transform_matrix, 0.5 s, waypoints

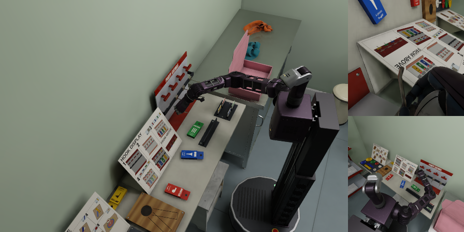R 663 -120 203, 60 -35 -72, 24 94 -25, 0, tips 15 32 90, 16 46 92, 5 37 56, -9 35 50, -18 34 45. Base. Camera 328 1053 1527, 20 -63 -75, -97 -22 -6
matrix: -0.766 0.239 0.596 0.663 0.023 0.938 -0.346 -0.120 -0.642 -0.251 -0.724 0.203; gripper: 0.000; thumb: 0.015 0.032 0.090; index: 0.016 0.046 0.092; middle: 0.005 0.037 0.056; ring: -0.009 0.035 0.050; little: -0.018 0.034 0.045
base: 0.000 0.000 0.000

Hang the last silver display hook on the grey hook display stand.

matrix: -0.763 0.240 0.600 0.699 0.023 0.938 -0.347 -0.129 -0.646 -0.251 -0.721 0.206; thumb: 0.015 0.034 0.089; index: 0.016 0.043 0.090; ring: -0.009 0.035 0.049
